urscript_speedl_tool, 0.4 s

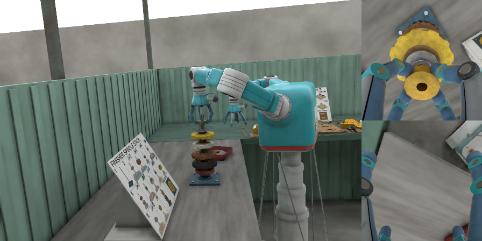R 331 410 2105, -1 100 0, -43 0 -90, 126, tips 0 -73 123, 73 0 123, 0 72 123, -72 0 123. L 77 263 1441, 1 100 0, 4 0 -100, 33, tips 0 23 122, 23 0 122, 0 -23 122, -24 0 122. Base. Camera 1324, -1 17 99, 100 7 0

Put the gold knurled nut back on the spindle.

speedl(in_tool([0.000, 0.000, 0.000, 0.00, 0.00, 0.00]), a=5) # right
rq_move(0) # right
set_thumb([0.000, 0.000, 0.000]) # right
set_index([0.000, 0.000, 0.000]) # right
set_middle([0.000, 0.000, 0.000]) # right
set_ring([0.000, 0.000, 0.000]) # right
speedl(in_tool([0.001, 0.000, 0.023, 0.00, 0.00, 0.09]), a=5) # left
rq_move(219) # left
set_thumb([0.000, 0.000, 0.000]) # left
set_index([0.000, 0.000, -0.002]) # left
set_middle([0.000, 0.000, 0.000]) # left
set_ring([0.000, 0.000, -0.002]) # left
set_base([0.000, 0.000, 0.000])
